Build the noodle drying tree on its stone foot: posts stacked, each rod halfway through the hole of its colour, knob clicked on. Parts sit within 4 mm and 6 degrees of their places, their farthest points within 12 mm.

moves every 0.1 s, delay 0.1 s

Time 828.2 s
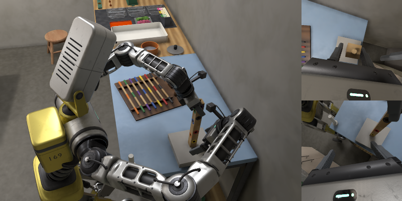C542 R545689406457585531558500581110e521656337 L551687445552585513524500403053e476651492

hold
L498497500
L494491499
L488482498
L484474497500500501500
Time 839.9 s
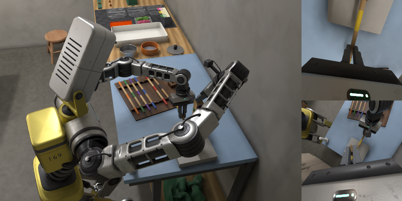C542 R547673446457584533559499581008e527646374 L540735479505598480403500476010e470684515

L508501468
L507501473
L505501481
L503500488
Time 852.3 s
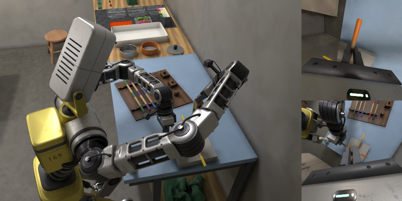C542 R547673446457584532559499581008e527646374 L520726437509593464478537590010e471686514

L528501507e507496489
L520501505e505496492
L513500503e503498495
Le502500497
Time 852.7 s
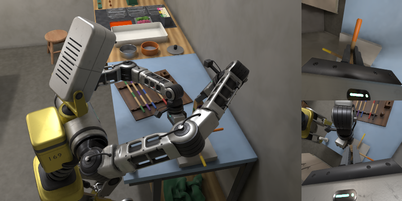C542 R547673446457584532559499581008e527646374 L530727439509593464478537590010e474685509

hold
L501500500
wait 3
L501500500
hold
hold
L501500500500500500516
hold
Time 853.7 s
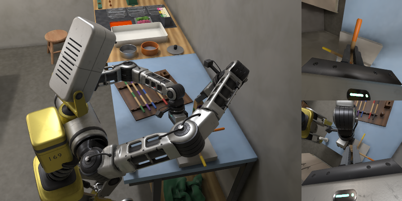C542 R547673446457584532559499581008e527646374 L531727440510593464478537590010e474685508

L501500500
hold
L501499501
L500495503
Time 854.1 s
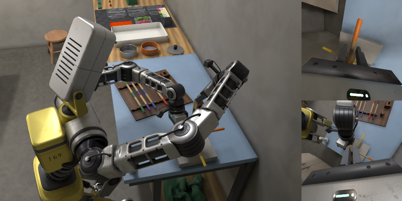C542 R547673446457584532559499581008e527646374 L532726439510593464478537590026e474685508

L497489508501497500500
L493484515501494501500
L489483524501490502500
L486485533502487503500e483487527
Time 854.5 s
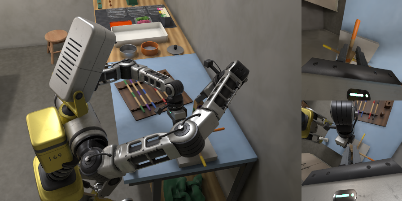C542 R547673446457584532559499581008e527646374 L530722443511593465474536589026e473683511

L485489539503484504500
L486493543503482505500
L487497545502482505500
L488499547502482504500
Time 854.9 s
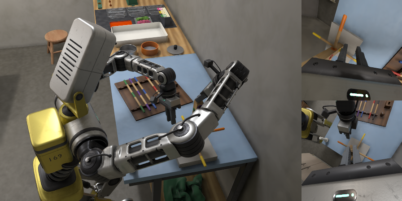C542 R547673446457584532559499581008e526646375 L524717458514595471453532582026e464679523

L488501547502482505500
L489502546502482505500
L490503546501482505500e475497519
L490503547501482505500e473496518
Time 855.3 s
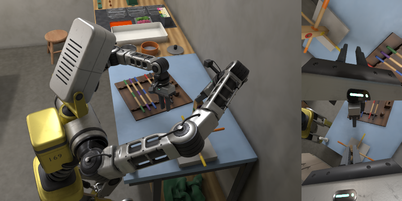C542 R547673446457584532559499581008e526646374 L518716478515596477431526567026e453679533

L490504547501482505500
L491505546501482505500
L491505546500482505500
L491505546500482505500
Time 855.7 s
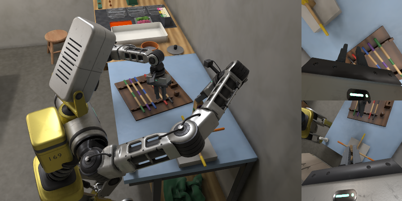C542 R547673446457584532559499581008e527646374 L513718498513597482414520546026e443678539

L491506547499482505500
L492507546499483505500
L491508546499482505500e483498507
L491508545499482504500
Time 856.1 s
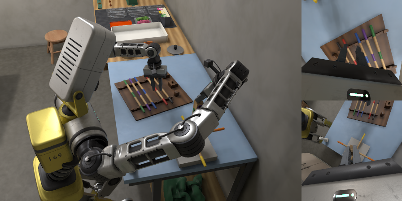C542 R547673446457584532559499581008e527646374 L509720518511598484403514522026e434679543

L492508546499482504500
L492509545498482504500
L493510545498482504500
L493511545498482504500
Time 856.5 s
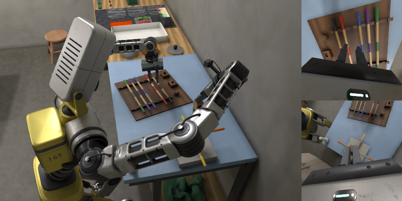C542 R547673446457584532559499581008e527646374 L505723537509598484401509495026e429679545

L493513543498482504500
L493516540497483503500
L494518533497485503500
L497518525498489502500
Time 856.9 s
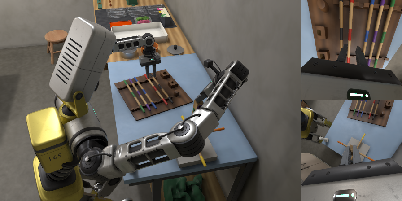C542 R547673446457584532559499581008e527646374 L501729555509598482405503469026e428681545

L499515515500493501500
L500511507
L500506502500499500500
hold
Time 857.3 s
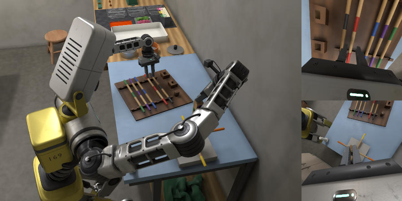C542 R547673446457584532559499581008e527646374 L500735562509598481409500458026e429683544

hold
L501504500e500498500
L500509500500500501500e502499500
L500515500
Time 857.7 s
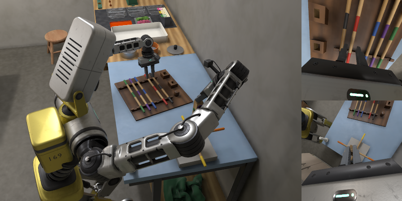C542 R547673446457584532559499581008e527646374 L500736562509598481409500458026e429683544

L500519500
L501518500
L501515500
L501510500
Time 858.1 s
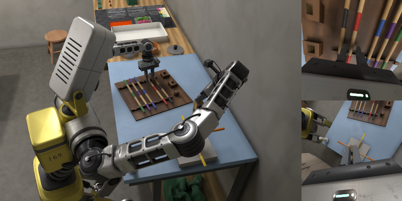C542 R547673446457584532559499581008e527646374 L500743562508598481409500458026e429686544

L501506501
hold
L500502500
L500501500500500500474
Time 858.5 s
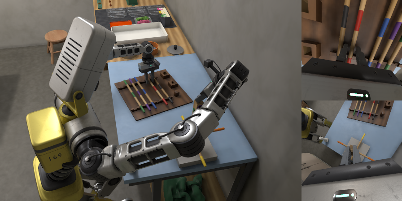C542 R547673446457584532559499581008e527646374 L500746563509598481409500458026e430687544

hold
hold
hold
L501500500
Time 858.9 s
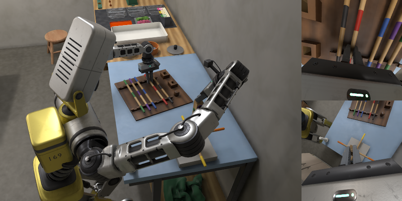C542 R547673446457584532559499581008e527646374 L500746563509598481409500458010e430687544

L501496500
L501491500
L500482500
L500476500
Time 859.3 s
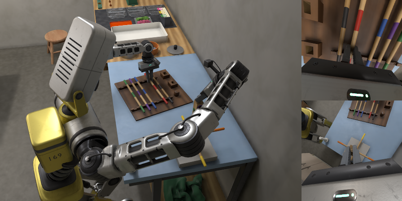C542 R547673446457584532559499581008e527646374 L500743563509598481409500458010e429686544

L501477500
L501485500
L501493500
L501498500
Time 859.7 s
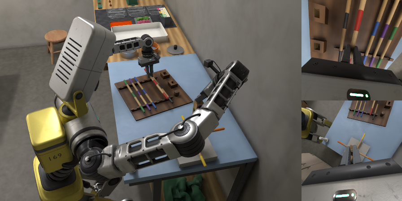C542 R547673446457584532559499581008e527646374 L500735563509598481409500458010e429683544

hold
hold
L502496498
L504491495
L508484488500502500500
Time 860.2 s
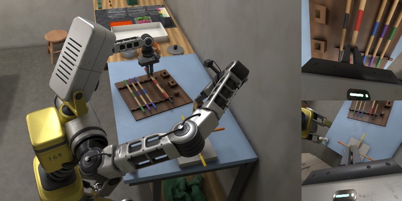C542 R547673446457584532559499581008e527646374 L500734562509598481409500458010e429683544

L513479481500503500500
L519478472500504501500e513488496
L523481466500504501500
L525485461500504500500
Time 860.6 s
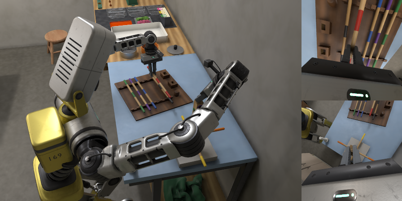C542 R547673446457584532559499581008e527646374 L505726555508598481408500461010e433679543

L526489459500504500500
L527493458500504500500
L527495457499504500500
L527497457499504500500
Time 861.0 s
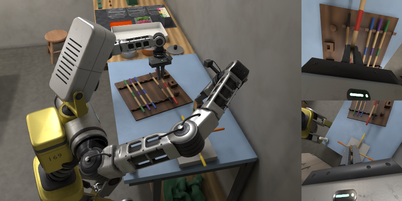C542 R547673446457584532559499581008e527646374 L516720538506598481406500467010e442677540

L526498457500504500500e524496484
L525500457500504500500e526495482
L523500458500503500500
L519501463500503500500
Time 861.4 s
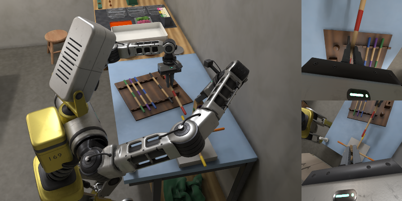C542 R547673446457584532559499581008e527646374 L527719519505598480404500472010e453676533

L515499469
L510501479
L506501486499501500500
L503501492
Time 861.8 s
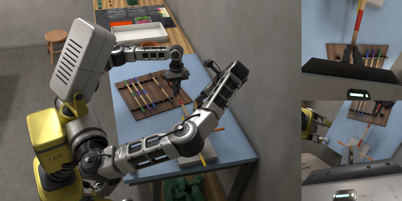C542 R547673446457584532559499581008e526646375 L533719506505598481403500475010e460676527

L502500496
hold
hold
hold
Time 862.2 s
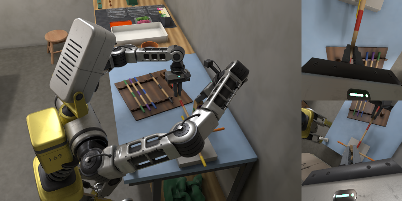C542 R547673446457584532559499581008e526646375 L534719504505598480403499476010e461676526

L500501500
L500501499
L500500497
L501500496
L502500495
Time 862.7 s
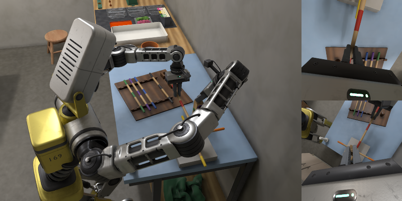C542 R547673446457584532559499581008e526646375 L534719503505598480403500476010e461676526

L502501495
L502501494
L502501494
L502500495
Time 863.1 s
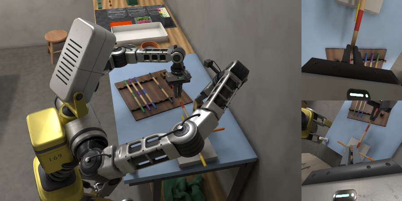C542 R547673446457584532559499581008e526646375 L535719500505598480403500476010e462676525

L501500497
L501501498
hold
L501501500
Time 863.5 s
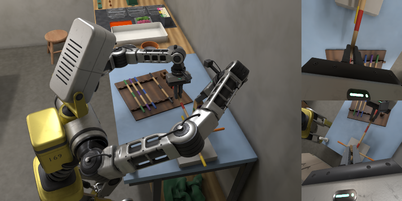C542 R547673446457584532559499581008e526646375 L535719499505598480403500476010e463676524

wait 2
L501500497
L502500493
L504500485501500500500
L506501478
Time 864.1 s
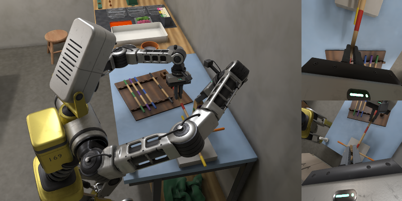C542 R547673446457584532559499581008e526646375 L535719498505598480403499476010e463676524

L508501471e511495487
L509501468
L509501466
L509502465
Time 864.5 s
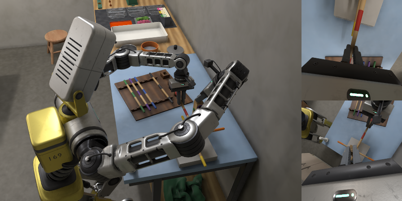C542 R547673446457584532559499581008e527645374 L538719486505598480403500476010e468675519

L510502465
L510501465
L508501468
L507501473
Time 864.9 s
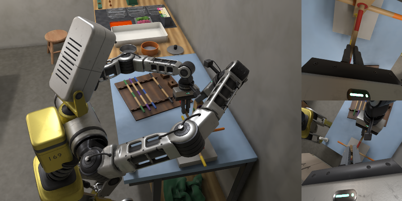C542 R547673446457584532559499581008e527646374 L542719471505598480403500476010e474675510

L506501481
L504501489
L502501495
hold
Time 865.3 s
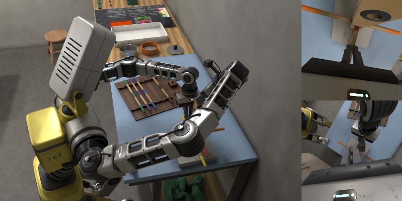C542 R547673446457584532559499581008e527646374 L544719463505598480403500476010e477675503

hold
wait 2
L501502501
hold
hold
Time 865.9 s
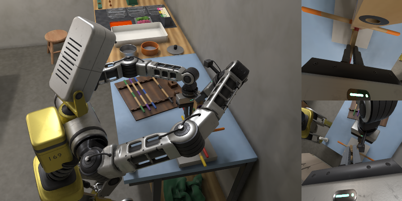C542 R547673446457584532559499581008e527646374 L544719462505598480403500476010e477675503

L501502501500499500516
hold
hold
L501502501501500501500
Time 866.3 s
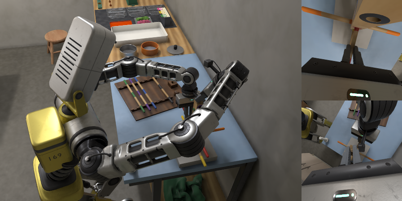C542 R547673446457584532559499581008e527646374 L544719462505598479403500475010e477676504

hold
hold
hold
hold
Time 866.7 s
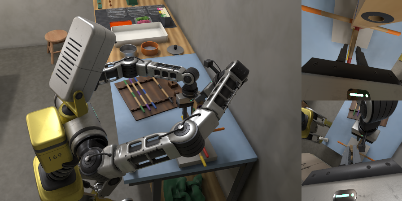C542 R547673446457584532559499581008e527646374 L544720462504598480403499475026e477676503

L500498500
L500494502
L497488508501499500500
L493484517503499500500e494487512
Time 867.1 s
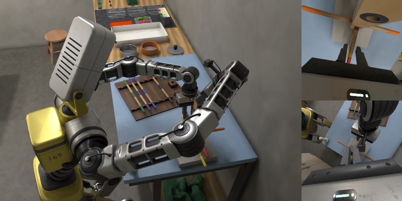C542 R547673446457584532559499581008e527646374 L544718463504598480403500475026e477675503

L487483527504498501500e489487520
L480487536506497502500e484489527
L474493542507497503500e479494532
L471501545508496503500e475496534
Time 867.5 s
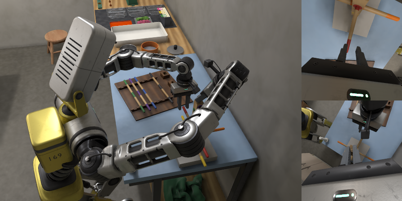C542 R547673446457584532559499581008e527646374 L537711475504599488404500472026e472670511

L469507546508496503500
L468511545508496503500
L468514544508496503500
L468517543508496503500
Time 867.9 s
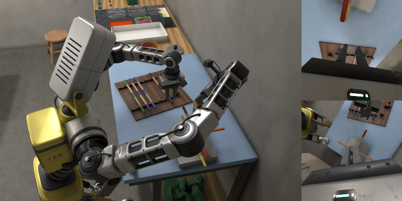C542 R547673446457584532559499581008e527646374 L523714494501600499406500466026e461670525

L468519542508497503500
L469521540507497504500e471505521
L470524538507496504500e472505518
L472527535507496503500e474506515
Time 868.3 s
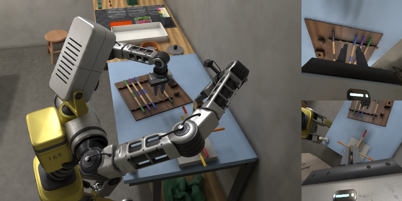C542 R547673446457584532559499581008e527646374 L509722512496599510408500461026e448673536

L477528529507497503500e480511511
L484525521505498503500e486509507
L491520512503498502500
L496513506
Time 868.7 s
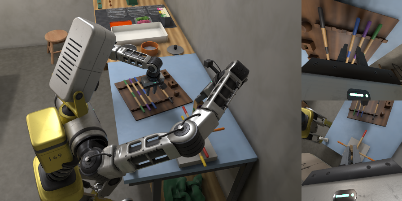C542 R547673446457584532559499581008e527646374 L500733523492598518409500458026e439676541

L500507501
L501503500
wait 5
L501500500
hold
hold
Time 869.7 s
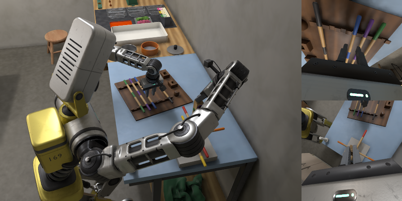C542 R547673446457584532559499581008e526646374 L500736524491598519410500457026e438677541

L501503500
L501508499
L500514499500501500500
L500518500
L500518501
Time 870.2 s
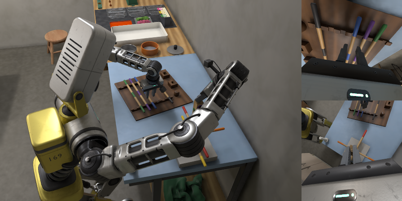C542 R547673446457584532559499581008e526646374 L500739523491598519410500457026e439679541

L501515500
L501510500
L501506500
hold
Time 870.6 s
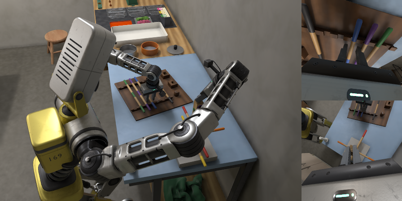C542 R547673446457584532559499581008e526646374 L500745523491598519409500458026e439681541

hold
L501501500500500500474
hold
hold
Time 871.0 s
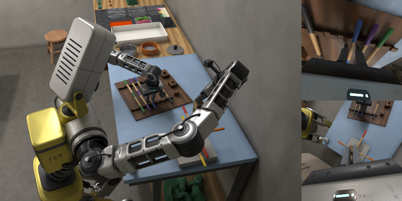C542 R547673446457584532559499581008e526646374 L500745523492598519409500458011e439682541

hold
L500500500
L500496500
L501491501
L501482500
L500476500
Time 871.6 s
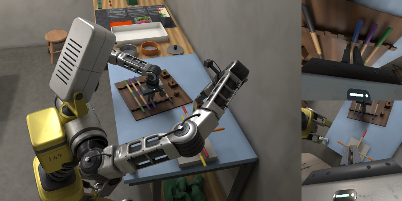C542 R547673446457584532559499581008e526646374 L500743523492598519409500458010e439681541

L500478500
L501484500
L501492500
hold
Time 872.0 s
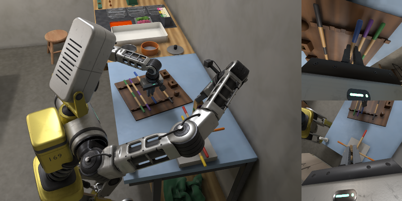C542 R547673446457584532559499581008e526646374 L500735523492598519409501458010e438678541

hold
hold
L501497500500502500500
L500492499500504499500
L500483496501508498500
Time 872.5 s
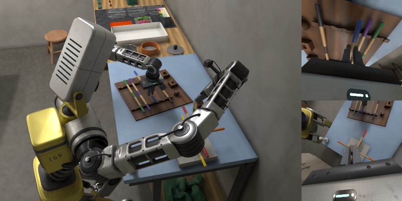C542 R547673446457584532559499581008e526646374 L500733523492598519409500459010e438677541

L500476493501512498500e496485501
L499471487501516497500e495483501
L498470482501518497500
L496472476500519497500
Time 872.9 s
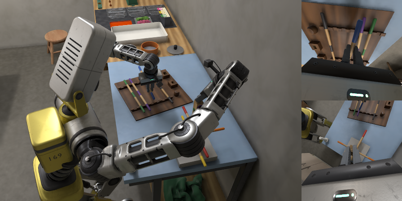C542 R547673446457584532559499581008e527646374 L500724520499598521403505474010e436672542

L496475472500519496500
L495479469500518496500
L494482466500518496500
L494485464499519497500
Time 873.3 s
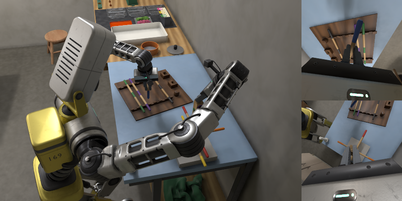C542 R547673446457584532559499581008e527646374 L497713508510597521401510502010e436668542

L494488463499519497500
L494490462498519496500
L493492461498519496500
L493493461498518497500
